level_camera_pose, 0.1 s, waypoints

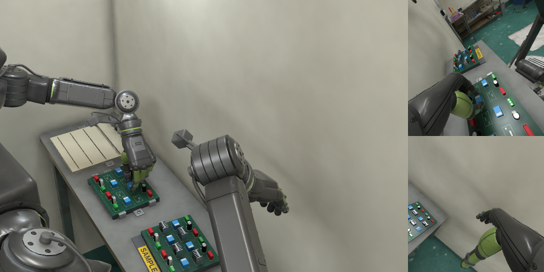R 111 631 615, 0 100 0, 74 0 68, 96, tips 15 -12 123, 21 106 124, 4 106 125, -13 107 122, -28 104 102. L -149 898 988, -12 99 -8, -57 -1 82, 6, tips 16 -32 124, 16 -60 125, 7 -45 63, -10 -43 56, -22 -41 51. Base. Camera 940, 3 59 81, 100 -6 0
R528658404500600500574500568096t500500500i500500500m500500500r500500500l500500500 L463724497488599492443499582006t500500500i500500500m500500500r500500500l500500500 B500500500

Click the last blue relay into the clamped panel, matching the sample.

L463725497488599492443499582000t502484495i502516494m500500501r500501501l501501501
